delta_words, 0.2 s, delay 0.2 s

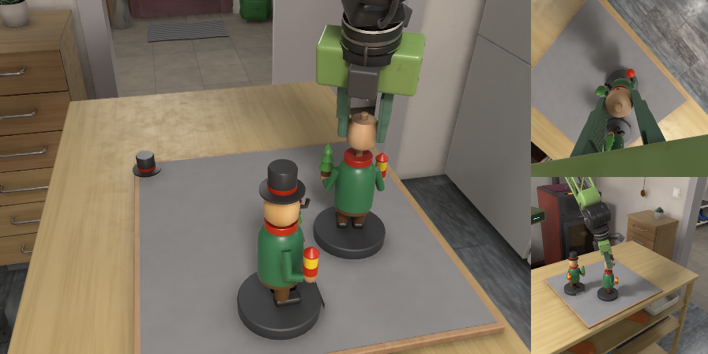R 125 318 561, 8 97 23, 95 0 -31, 36. Camera 1319, 0 56 83, 100 0 0

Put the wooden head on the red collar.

R down 7 tipaway 0 close 5
